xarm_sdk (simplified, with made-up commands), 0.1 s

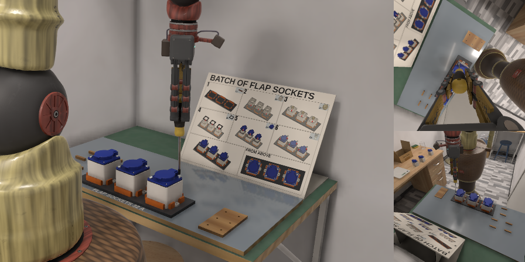R 553 122 256, 0 0 -100, -84 -54 0, 31. Camera -309 -507 559, 79 53 -31, 57 -82 5
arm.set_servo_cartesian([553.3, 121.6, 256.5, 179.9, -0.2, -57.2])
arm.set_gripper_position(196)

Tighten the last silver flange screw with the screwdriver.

arm.set_servo_cartesian([553.4, 121.3, 255.9, 179.8, -0.2, -30.2])
arm.set_gripper_position(139)
